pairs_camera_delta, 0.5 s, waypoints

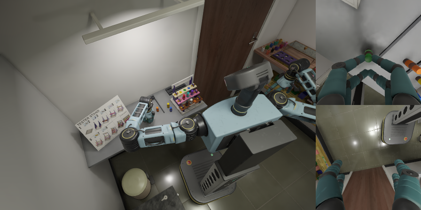R 773 -82 1030, 7 58 81, -96 27 -10, 112, tips 19 -66 131, 19 66 131, -19 66 131, -19 -66 131. L -60 109 1178, 8 58 81, 36 -77 52, 10, tips 19 13 130, 19 -13 130, -19 -6 127, -19 5 127. Base. Camera 1061, -8 -58 -81

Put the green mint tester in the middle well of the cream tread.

R: position x=+0 y=+0 z=+0 thumb thumb_x=+0 thumb_y=+0 thumb_z=+0 index index_x=+0 index_y=+0 index_z=+0 middle middle_x=+0 middle_y=+0 middle_z=+0 ring ring_x=+0 ring_y=+0 ring_z=+0 | L: position x=+41 y=-60 z=-29 rotation rx=+0.6 ry=+4.2 rz=+5.7 grip=-10 thumb thumb_x=+0 thumb_y=-8 thumb_z=-3 index index_x=+0 index_y=+15 index_z=-6 middle middle_x=+0 middle_y=+6 middle_z=-3 ring ring_x=+0 ring_y=-7 ring_z=-3 | base forward=+0 left=+0 turn_left=+0.0
